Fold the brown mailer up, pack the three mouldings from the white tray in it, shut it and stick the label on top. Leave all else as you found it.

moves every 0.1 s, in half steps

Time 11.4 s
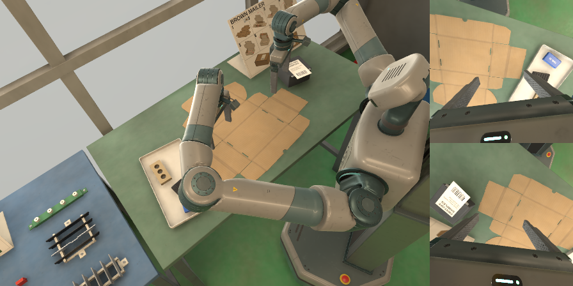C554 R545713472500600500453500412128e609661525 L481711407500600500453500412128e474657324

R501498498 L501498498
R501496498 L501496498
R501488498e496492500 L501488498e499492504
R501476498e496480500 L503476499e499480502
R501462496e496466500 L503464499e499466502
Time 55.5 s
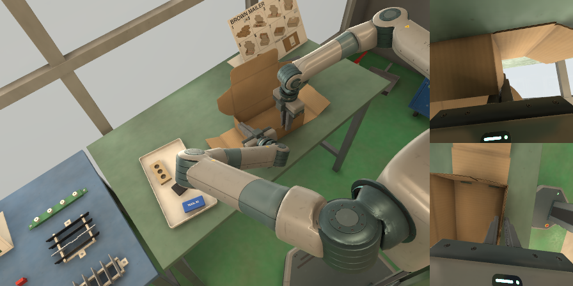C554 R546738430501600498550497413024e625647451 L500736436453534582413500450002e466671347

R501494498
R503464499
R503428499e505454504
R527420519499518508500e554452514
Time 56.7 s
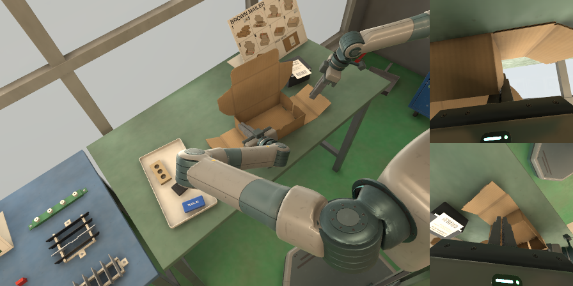C554 R577726459464593504471493404005e684646449 L500736436453534582413500450002e466671347

R580522621493582536495
R573528622492582538500
R567536622492582538500
R544558615493576534500
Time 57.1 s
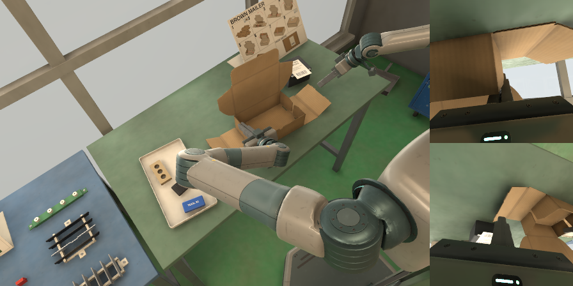C554 R591732482450583523430476433000e701652441 L500736436453534582413500450002e466671347

R517578607495566530500
R497572576498546521500e475550503
R492544542e479532505
hold
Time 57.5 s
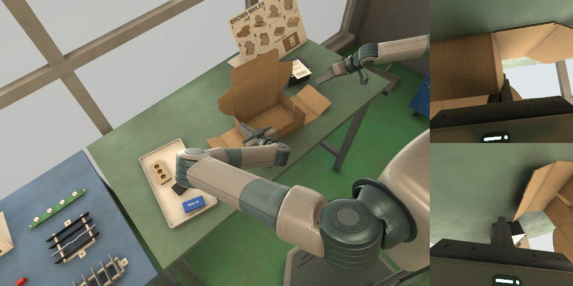C554 R592743495448578534418466453000e701660440 L500736436454535581413500450002e466671347

R496502499
hold
R497500497500500500500
R491512495499500502500
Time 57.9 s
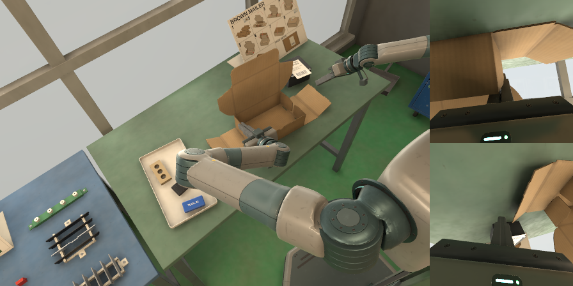C554 R592743495448578535418466454000e700660440 L500736436454535581413500450002e466671347

R483528489498498506500
R464532478493498512500
R444520466488498519500
R431498457488500525500
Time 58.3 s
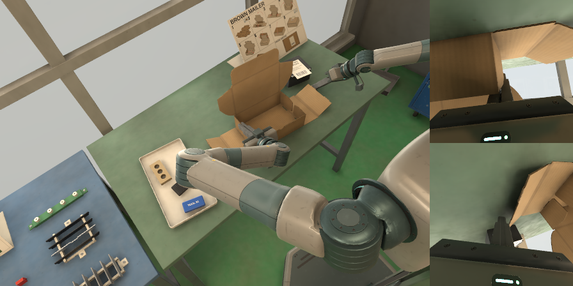C554 R586748491441575531422458455000e698664440 L500736436454535581413500450002e466671347

R427480455490504531517
R436460461494506532500
R449444466494506532540
R456446470495508530540
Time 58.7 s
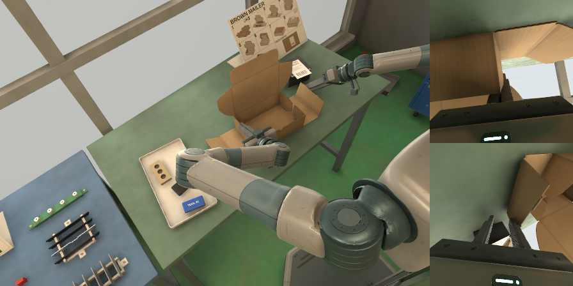C554 R576741486430565530429442459055e699669438 L500736435453535581414500450002e466671347

R449444470497508531525
R444460466501508526500
R430468458503508520492e478564485
R417476449508508512500
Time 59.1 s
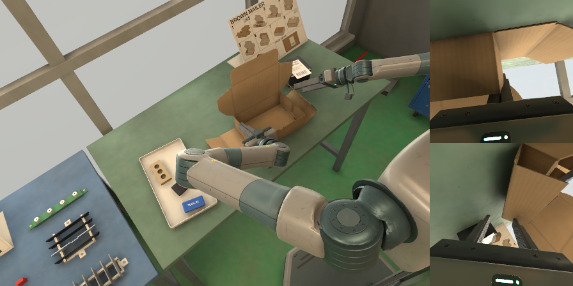C554 R566734480423555534436433463060e699677435 L500736435453535581413500450002e466671347

R409480446512508502488
R404482442523510490500
R404478442536514478500
R422488453551516462500e366572504
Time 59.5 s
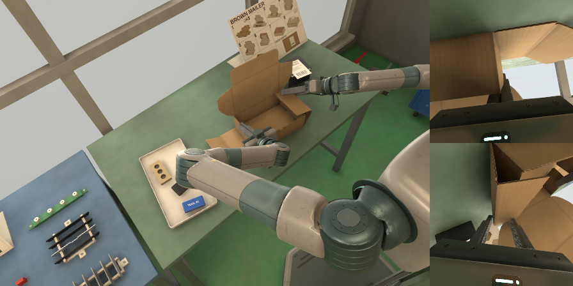C554 R553732472427553543431440459052e686690434 L500736435453535581414500450002e466671347

R449506470561514446500e362552509
R484532492562510434500e378528511
R512554507556504427497e398514510
R525554514540502440500e433504507
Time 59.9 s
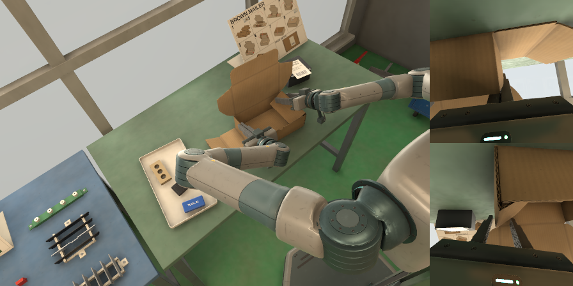C554 R548737469452555568414488450049e666697435 L500736435453535581413500450002e466671347

R524542511522502464460
R515522506508500484460
R511512504
R506510502499500497500
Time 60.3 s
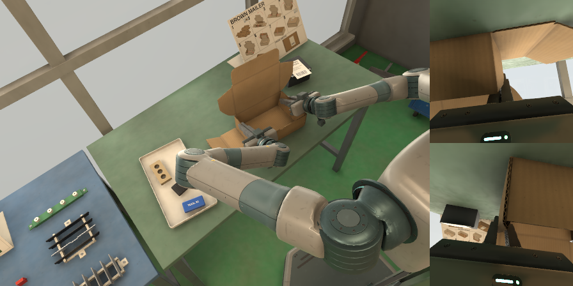C554 R550740470458555572414500449016e662698436 L500736435454535582413500451002e466670347

R504510500
R506518500
R506532502
R506542502499500497500
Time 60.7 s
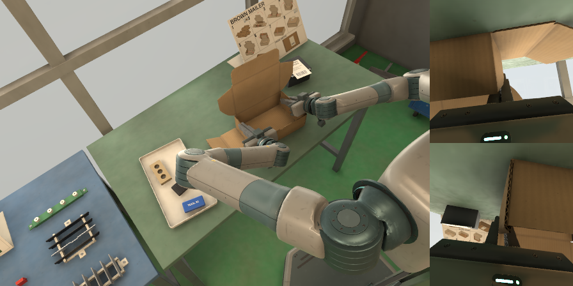C554 R550741471458554573413500450012e662698435 L500736435454535582413500451002e466670347

R504550501501500498495
R502548501502500501500
R503546497504500501500
R501544496
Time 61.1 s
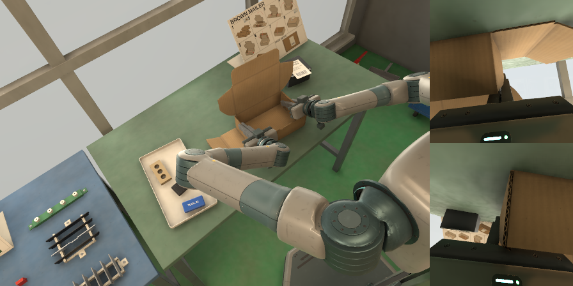C554 R551745471458554573413500450009e662700434 L500736435454535582413500451002e466670347

hold
R501532498507498505500
hold
hold
R499520502510498506500 L502510501498500499510
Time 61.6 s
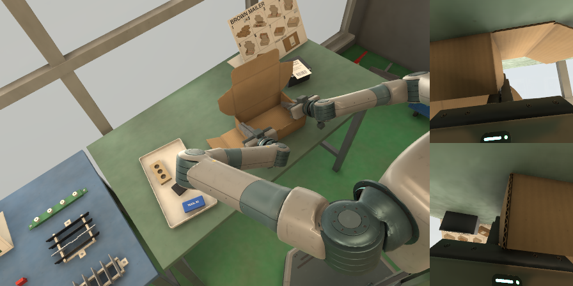C554 R551746471459557572413500450009e662700434 L500736435454535582413500451002e466671347

R497514501509498505503e505510493 L506510502
R499508502507498505500e503504497 L509508505
R499500502507500505500 L513500505
L517472494
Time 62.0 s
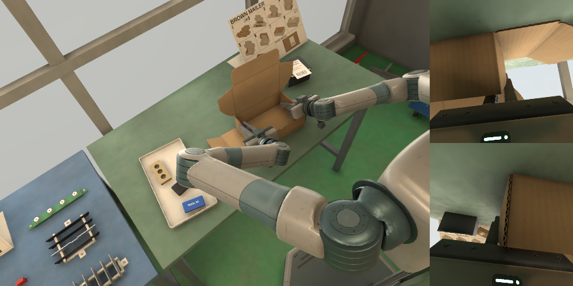C554 R551746470459558570414500449012e662699435 L502737436455536582413501451012e467671348

R500498504 L512444479498498499500e489470500
L476438457492500488500e451440460
R501500503 L432454438484502475503e415418408
L397480427478504464500e395412359
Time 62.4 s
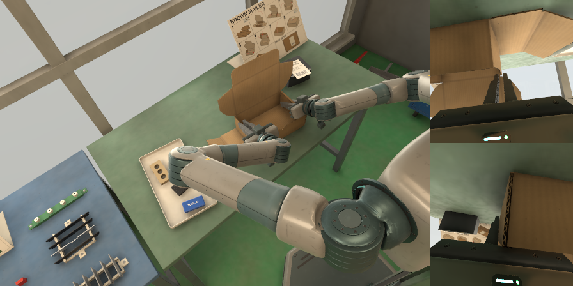C554 R551745471458557571414500449012e662699435 L500729431457542580413503452012e460663342

L383496425475506458496e401410338
L377508434476506457500e418410338
L377518442476508457494e438416348
L377530453476508457500e459422377
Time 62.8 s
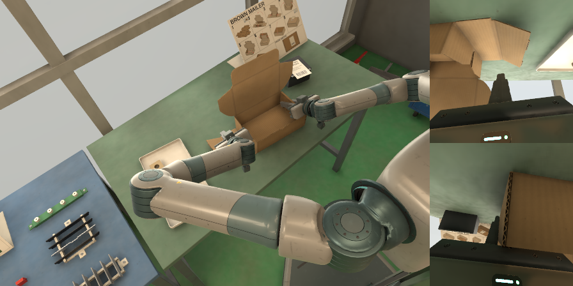C554 R550745471458556571414500449012e662699434 L479730419473562574413518453000e445648316

Re500506496 L379540463475508458500e476434412
L392560480476506461500e489464455
L411574498479504464500e499490497
L443558508488504476500e504506519
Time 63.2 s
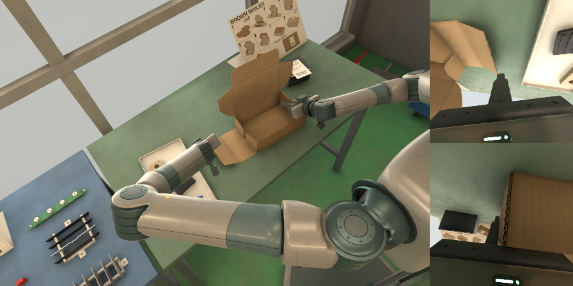C554 R550745471458556572414500450012e662699434 L462737415490575566417530453000e442641304

Le504506519
hold
hold
L503500497
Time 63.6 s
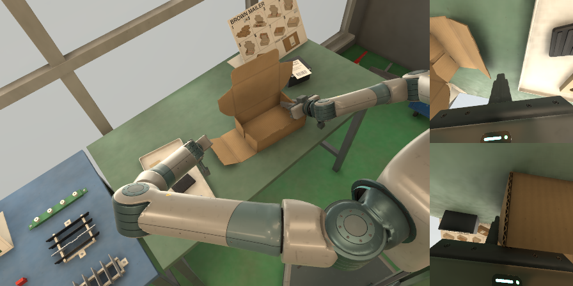C554 R550745471458556571414500449012e662699434 L456743416497578563419534453000e443641306

L504504500
L513518501501498496500
L524532505503498493500
L546532515508498486500
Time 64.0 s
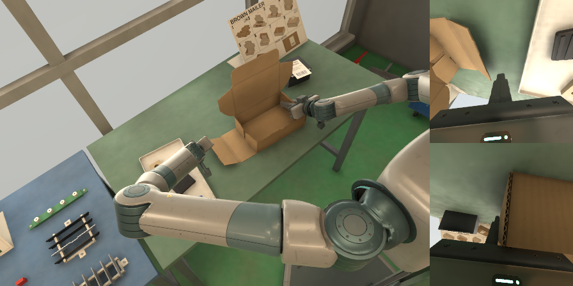C554 R550745471458556571414500449012e662699434 L457745416497577563419535453000e443644306

L563516531512500481500
L571494538519498477500
L570474540524496477517
L558454533526494478500
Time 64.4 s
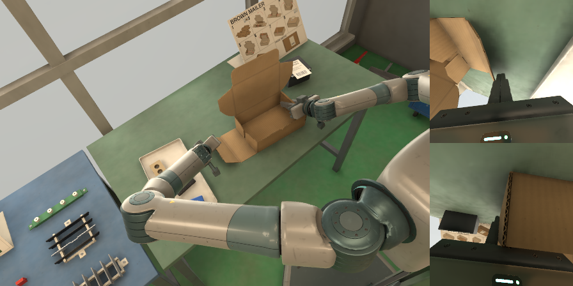C554 R551745471458556571414500450013e663699435 L468746422505571570425549456014e443653305

L554442527525494480540
L546444524526492482540
L555448530526492482523e510564474
L560462534522490487500e515568493
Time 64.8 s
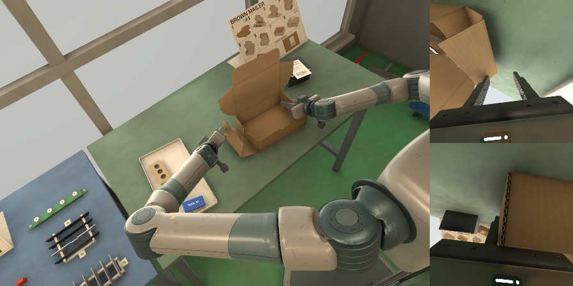C554 R551745471458556571414500449013e663699435 L476737426509560580434563460069e444663299

L572470542517492494491
L586476550511492504500
L595482553508492514485
L600480557503488531500e544558603
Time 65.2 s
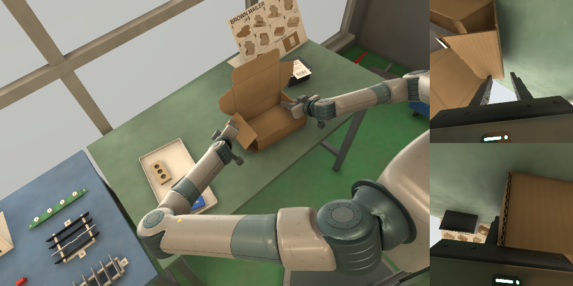C554 R551745471458556572414500450013e663699435 L488733434505553585436567462052e448674304

L595480553498486551500e554546632
L572492540488486570497e561526649
L545514523479488582500e566516647
L509540504470492585500e562504629
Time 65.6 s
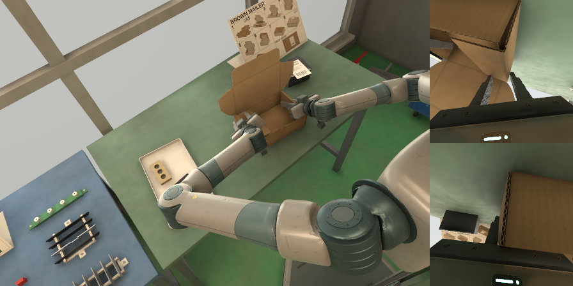C554 R551745471458556572414500450013e662699435 L501732441480554582421540454050e457680326

L485556488463496580500e554498604
L476550484470498555500
L480536486482500530460
L486520491492500510460
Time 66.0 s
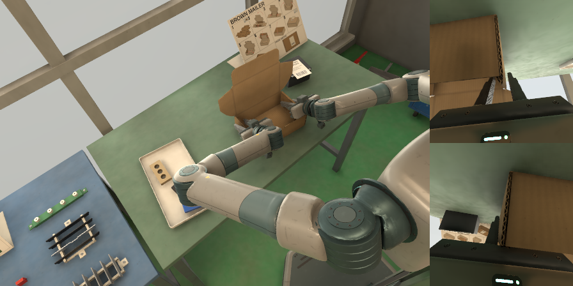C554 R551745471458556572414500450012e662699435 L500740440459555573414502450025e464680338

L488510493497498503484
L495508496
L497508497
L497518497498500499500
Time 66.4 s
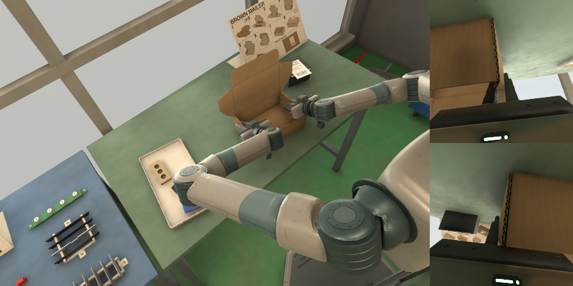C554 R551745471459556572414500450012e662699435 L499740439458555572414500449015e465680338

L495532496
L495542496500500500500
L497550497501500503500
L499544497503500503500e511524498
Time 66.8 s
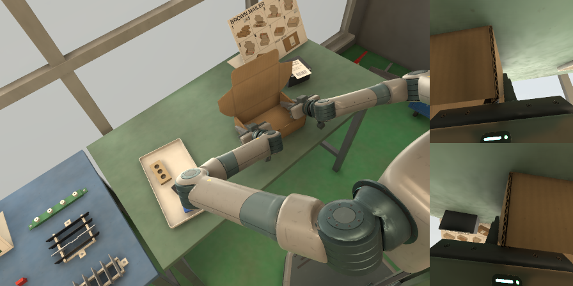C554 R551745470458556572414500450012e662699434 L498744439457554573414500449011e465683337

L501540498505500504497
L501538498
hold
hold
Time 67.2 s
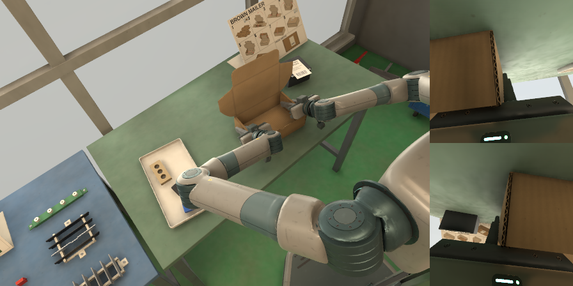C554 R551745470458556572414500450012e662699434 L498745439457556571414500449010e466683338

hold
hold
hold
hold
R498496499502498501517 L500506500507502503520
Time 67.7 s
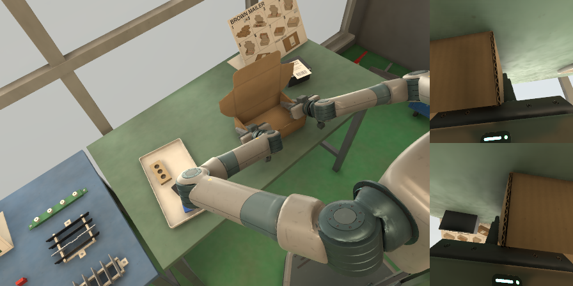C554 R551745470458556572414500450012e662699434 L498746439458557571414500449012e466683338

R498484495498498499527 L501482498502500501530
R501450487488498493500 L505444491491500495500e485458507
R511412476475500486500 L511404483481498488500e475428514
R521384461458500475500e473420549 L522380464462498477500e475426510
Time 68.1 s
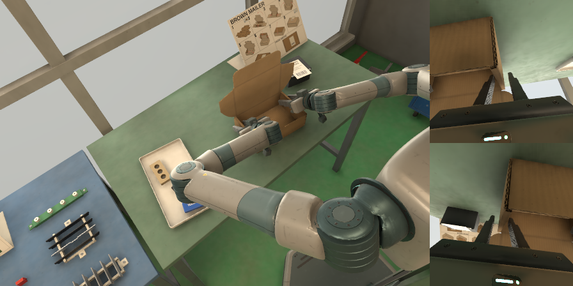C554 R551739469460562567414500449039e661695437 L499740438460563567414500449039e463677339

R533382448446500467500 L528380449449500470500e483454504
R558400454448498469500 L502410432457500473500e479490471
R589424470458498475500 L463452424475498482504e465504435
R616446487469498482500 L426488414489476483500
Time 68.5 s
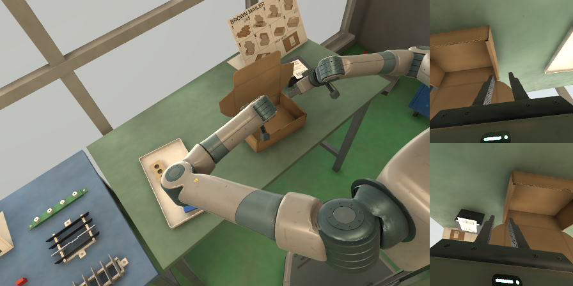C554 R562721462473585545414500449039e660681445 L497724427471583548415501447043e459672335

R627454493472500483500 L409502412495448479509
R631456494474500484500 L407506413494426470500
R630458496474500484500 L406512415493416467508e478508440
R629458498474500484500 L404512416494414466500
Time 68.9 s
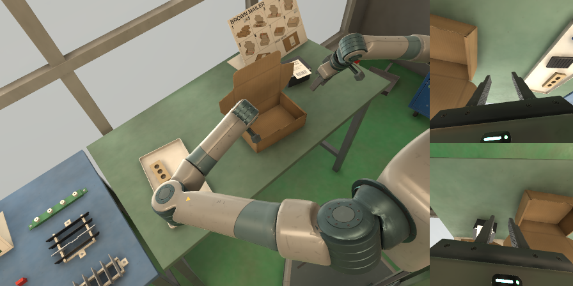C554 R583714462481593532414500449039e676672446 L482725412469589533444511418059e454674322

R627460497474500484500 L404512416493412467509
R596468496481500488500 L404510414495412468500
R555480497 L406512415493412467508
L404512414496414466500e481496431
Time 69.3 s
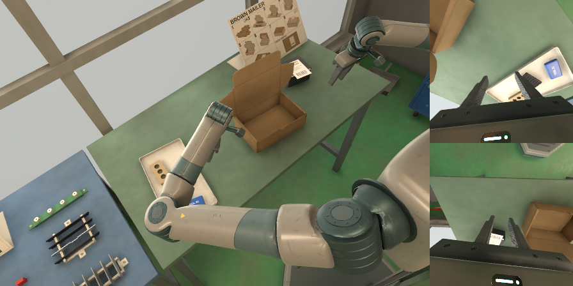C554 R598709462486596523414500448039e689666444 L465727398475596515495514401076e450674311

L402512415494414466503e483492433
L402512415496414466500e483490432
L405514417495414468500e488494436
L418524424495424473500e492498441
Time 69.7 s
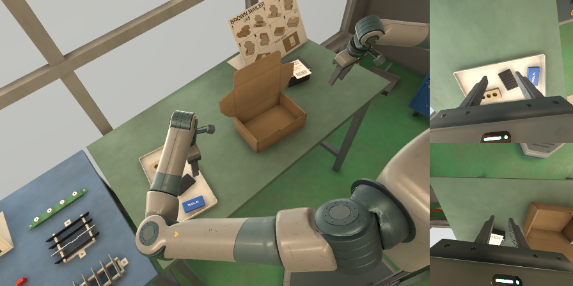C554 R598709462487597522414500448039e689665444 L451729386489599504540508409079e447673299

L431536435496438477500
L453536456498460484500
L471526474499476491500
L489510489
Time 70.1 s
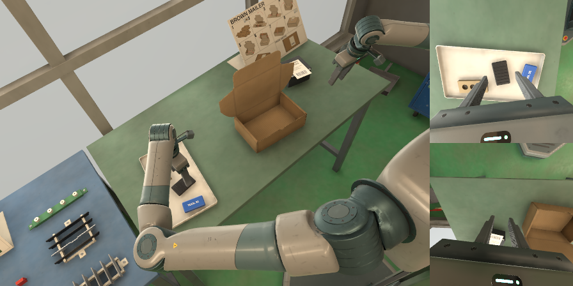C554 R598709462487597522414500448039e689665444 L440735377500600500566500425079e447673292

hold
hold
hold
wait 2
L502498501
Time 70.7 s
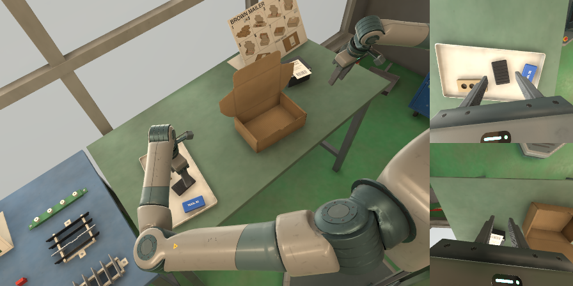C554 R598709462487597522414500448039e689665444 L440736377500600500567500426079e447674291

hold
hold
hold
L502528505500498500500
L505558510500496500500
